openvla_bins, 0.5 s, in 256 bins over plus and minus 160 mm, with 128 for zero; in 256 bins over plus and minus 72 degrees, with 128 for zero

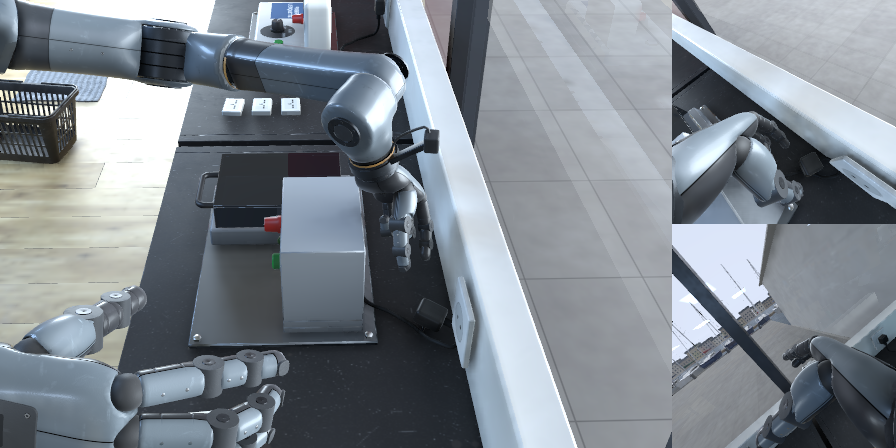R -88 72 472, 58 -20 79, 79 36 -50, 96, tips 17 -13 122, 29 106 124, 6 107 125, -18 107 121. L 102 42 1041, 11 99 12, -37 15 -92, 34, tips 17 -12 124, 27 -80 124, 6 -44 75, -13 -40 67. Camera 758, 1 -81 -59

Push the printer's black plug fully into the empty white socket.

128 128 128 128 128 128 255 128 128 128 128 128 128 128 128 128 128 128 128 128 145 138 128 128 128 89 128 128 128 128 128 128 128 128 128 128 128 128
